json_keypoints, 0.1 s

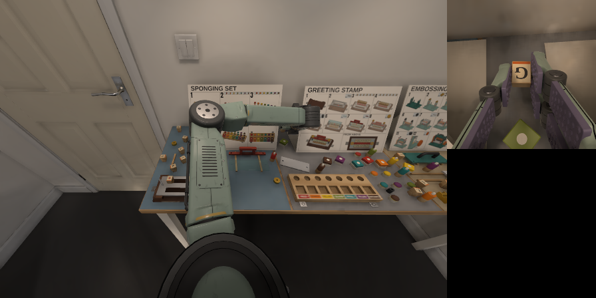R 849 -313 70, 71 -6 -70, -9 -100 0, 19. Base. Head 0 46. Camera 237 0 539, 70 0 -72, 0 -100 0
{"arm": {"points": [764.2, -304.8, 154.4, 850.8, -293.1, 69.9, 847.3, -331.9, 70.0]}, "base": [0.0, 0.0, 0.000], "head": [-0.001, 0.799]}

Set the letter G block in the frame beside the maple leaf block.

{"arm": {"points": [733.5, -303.0, 185.7, 819.6, -292.8, 100.9, 816.5, -328.1, 101.0]}}
